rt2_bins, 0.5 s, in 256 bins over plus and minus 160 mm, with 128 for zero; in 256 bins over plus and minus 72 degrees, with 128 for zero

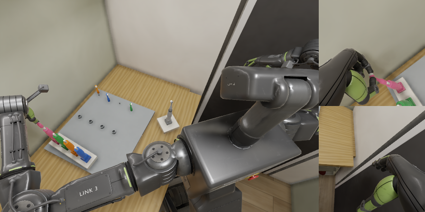R 284 -317 350, 1 0 -100, 96 29 0, 96, tips 15 -12 123, 21 106 124, 4 106 125, -13 107 122, -28 104 102. L 393 647 256, 2 1 -100, -76 -65 -2, 1, tips 18 -34 106, 18 -56 108, 7 -45 63, -10 -42 56, -22 -41 51. Base. Camera -83 285 848, 54 -22 -81, -31 -95 5

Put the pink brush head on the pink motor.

0 128 128 128 128 128 128 0 128 128 128 128 128 128 128 128 128 128 128 128 128 128 128 129 127 118 129 129 128 255 128 128 128 128 128 128 128 128 128 128 128 128 128 128 128 128 128 128
